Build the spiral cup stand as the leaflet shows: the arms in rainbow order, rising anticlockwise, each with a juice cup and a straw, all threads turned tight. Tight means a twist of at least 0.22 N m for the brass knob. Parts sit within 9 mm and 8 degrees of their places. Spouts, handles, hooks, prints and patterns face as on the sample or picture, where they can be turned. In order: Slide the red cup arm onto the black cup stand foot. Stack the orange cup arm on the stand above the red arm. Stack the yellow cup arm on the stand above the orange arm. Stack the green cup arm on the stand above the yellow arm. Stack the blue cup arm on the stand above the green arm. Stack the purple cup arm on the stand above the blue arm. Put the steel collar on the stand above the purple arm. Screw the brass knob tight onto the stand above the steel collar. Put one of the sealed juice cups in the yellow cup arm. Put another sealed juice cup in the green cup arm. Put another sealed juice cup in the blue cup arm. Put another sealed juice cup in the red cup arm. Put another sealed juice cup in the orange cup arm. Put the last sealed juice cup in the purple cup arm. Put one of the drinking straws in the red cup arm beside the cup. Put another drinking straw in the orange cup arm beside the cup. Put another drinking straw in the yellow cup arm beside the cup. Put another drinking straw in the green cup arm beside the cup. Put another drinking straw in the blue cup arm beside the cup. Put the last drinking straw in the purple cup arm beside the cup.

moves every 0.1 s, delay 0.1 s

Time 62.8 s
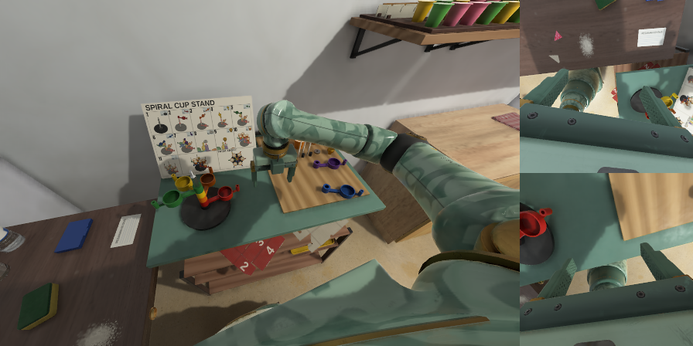C548 R511607336500600500599500516099e582565320 L382561268500600500511500599110e368531202

B483486499
hold
hold
hold
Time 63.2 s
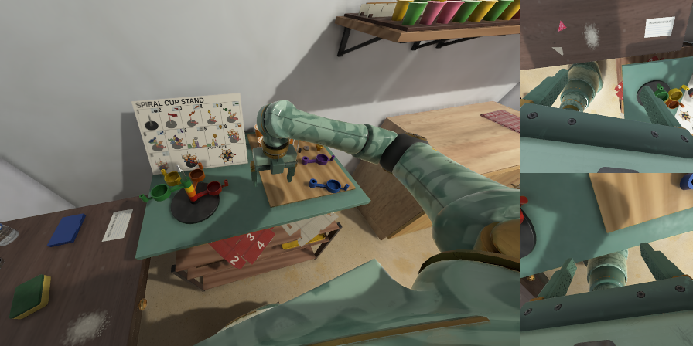C548 R511607336500600500599500516099e580565322 L382560268500600500511500599110e365531203

hold
hold
hold
hold
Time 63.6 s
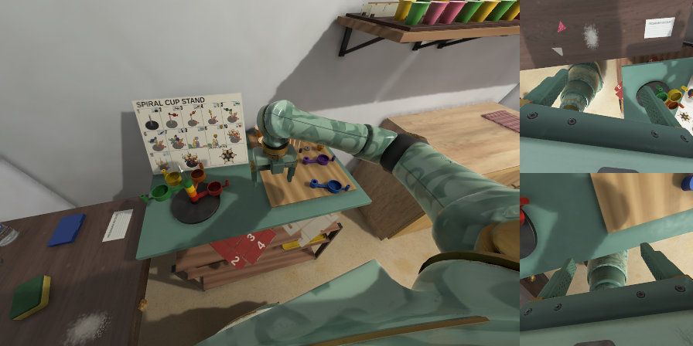C548 R511607336500600500599500516099e580565321 L382561268500600500511500599110e366531203

R509501503500501500500
R521502506500503500500
R537505510500505500500
R547509512500506500500
